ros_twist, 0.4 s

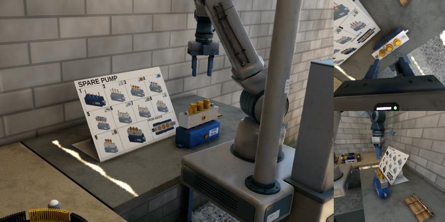R 420 -87 284, 0 -1 -100, -42 -91 1, 50. Base. Camera -537 845 587, 74 -59 -33, -61 -79 4

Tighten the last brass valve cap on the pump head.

finished: true
